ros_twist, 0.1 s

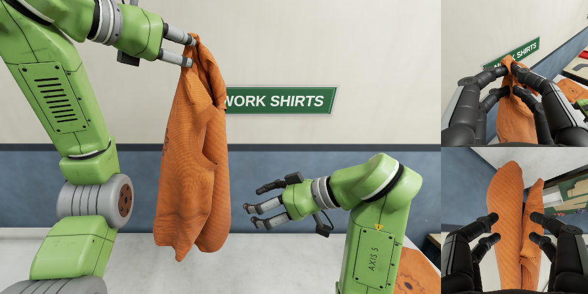R 509 -93 515, 46 65 -60, -82 58 0, 47, tips 19 -31 147, 18 31 146, -18 32 146, -18 -32 146. L 579 65 851, 75 -60 -26, -65 -74 -18, 0, tips 20 -1 146, 18 -16 145, -18 -13 145, -18 2 147. Base. Head 0 26. Camera 127 0 859, 90 0 -44, 0 -100 0

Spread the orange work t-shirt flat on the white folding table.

right_twist: {linear: {x: -0.020, y: 0.110, z: -0.039}, angular: {x: -0.02, y: -0.03, z: 0.15}}
right_gripper: {position: 0.035}
right_thumb: {thumb_x: 0.000, thumb_y: -0.116, thumb_z: 0.040}
right_index: {index_x: 0.000, index_y: 0.173, index_z: 0.050}
right_middle: {middle_x: 0.000, middle_y: 0.171, middle_z: 0.050}
right_ring: {ring_x: 0.000, ring_y: -0.171, ring_z: 0.050}
left_twist: {linear: {x: 0.000, y: 0.000, z: 0.000}, angular: {x: 0.00, y: 0.00, z: 0.00}}
left_gripper: {position: 0.000}
left_thumb: {thumb_x: 0.000, thumb_y: 0.000, thumb_z: 0.000}
left_index: {index_x: 0.000, index_y: 0.000, index_z: 0.000}
left_middle: {middle_x: 0.000, middle_y: 0.000, middle_z: 0.000}
left_ring: {ring_x: 0.000, ring_y: 0.000, ring_z: 0.000}
cmd_vel: {linear: {x: 0.000, y: 0.000}, angular: {z: 0.00}}
head: {pan: 0.00, tilt: 0.00}
